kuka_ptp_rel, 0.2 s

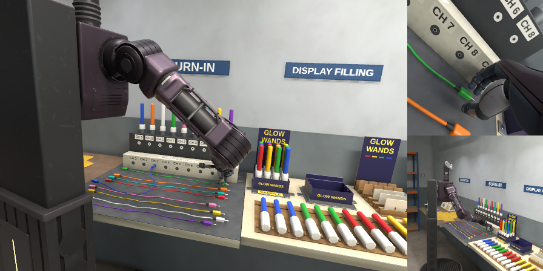R joints 17 49 -48 91 10 -29 44, 501 -246 26, 24 -3 -97, 95 23 23, 24, tips 13 20 105, 20 58 105, 5 56 105, -8 34 55, -18 33 50. Torso joints 730. Base. Camera -379 -569 421, 88 43 -20, 45 -89 5

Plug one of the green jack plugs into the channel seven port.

PTP_REL {A1 1.65, A2 -0.53, A3 -0.41, A4 3.23, A5 -2.02, A6 -9.04, A7 -1.39}
GRIP(20.4)
SET_thumb({thumb_x 0.0, thumb_y 1.0, thumb_z -0.6})
SET_index({index_x -0.4, index_y -2.3, index_z 0.4})
SET_middle({middle_x 0.0, middle_y -1.4, middle_z -0.5})
